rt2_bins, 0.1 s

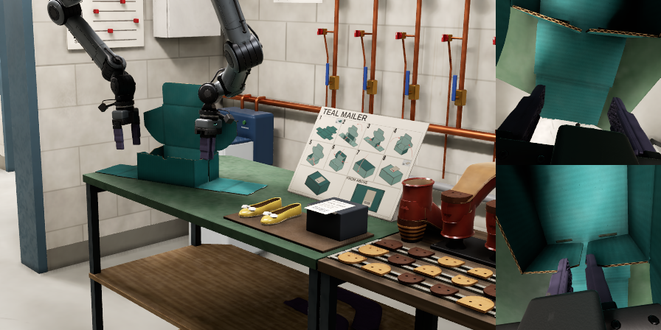R 232 -54 895, -12 -3 -99, 95 28 -12, 21. L 136 256 904, 3 -7 -100, -96 -28 -1, 83. Base. Camera -1323 -1802 1405, 69 69 -23, 71 -71 1

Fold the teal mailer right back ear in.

0 128 128 128 128 128 128 192 131 122 144 122 127 128 31 128 128 128
